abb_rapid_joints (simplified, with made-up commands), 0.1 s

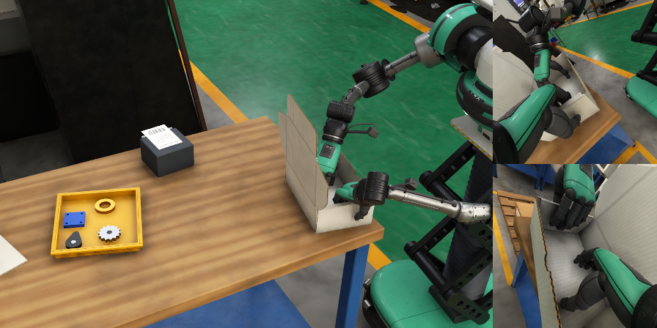R joints 49 31 -51 98 48 -66 5, 523 -36 866, 0 0 -100, 72 70 0, 78, tips 15 2 125, 21 95 125, 4 94 124, -13 96 122, -28 97 106. L joints 49 25 -31 77 81 -93 -66, 509 111 888, -5 -9 -99, 11 99 -10, 3, tips 15 -41 120, 20 -59 123, 5 -59 122, -12 -59 120, -28 -64 109. Torso joints 266. Base. Camera 1253 1245 1973, -29 -76 -57, -94 34 2
T_ROB_R: MoveAbsJ [48.6,30.7,-51.4,98.3,48.1,-65.9,5.5], v10, fine, tool0;
T_ROB_R: g_MoveTo 77.8;
T_ROB_R: Set_thumb [15.3,1.7,124.5];
T_ROB_R: Set_index [21.2,95.0,125.5];
T_ROB_R: Set_middle [3.6,93.9,124.3];
T_ROB_R: Set_ring [-12.6,96.4,122.0];
T_ROB_R: Set_little [-27.7,97.2,106.0];
T_ROB_L: MoveAbsJ [49.0,25.3,-31.4,77.0,81.4,-92.8,-66.5], v10, fine, tool0;
T_ROB_L: g_MoveTo 3.4;
T_ROB_L: Set_thumb [15.2,-40.7,119.7];
T_ROB_L: Set_index [20.2,-58.7,122.8];
T_ROB_L: Set_middle [4.7,-59.3,122.0];
T_ROB_L: Set_ring [-12.1,-58.5,120.5];
T_ROB_L: Set_little [-27.8,-64.2,109.5];
Set_torso [266.4];
Set_base [0.0,0.0,0.0];

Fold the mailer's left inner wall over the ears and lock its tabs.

T_ROB_R: MoveAbsJ [47.4,30.8,-51.9,97.0,48.1,-64.6,4.6], v150, fine, tool0;
T_ROB_R: g_MoveTo 80.8;
T_ROB_R: Set_thumb [14.9,-0.2,125.1];
T_ROB_R: Set_index [21.2,94.6,125.6];
T_ROB_R: Set_middle [4.0,95.5,125.4];
T_ROB_R: Set_ring [-12.5,96.5,122.0];
T_ROB_R: Set_little [-27.6,97.4,106.1];
T_ROB_L: MoveAbsJ [47.6,25.0,-29.3,74.4,84.4,-92.0,-69.5], v150, fine, tool0;
T_ROB_L: g_MoveTo 0.0;
T_ROB_L: Set_thumb [20.1,-69.2,104.9];
T_ROB_L: Set_index [20.2,-38.4,114.7];
T_ROB_L: Set_middle [4.6,-51.3,119.9];
T_ROB_L: Set_ring [-11.7,-55.3,119.5];
T_ROB_L: Set_little [-27.8,-60.2,109.5];
Set_torso [265.4];
Set_base [0.0,-0.2,0.0];
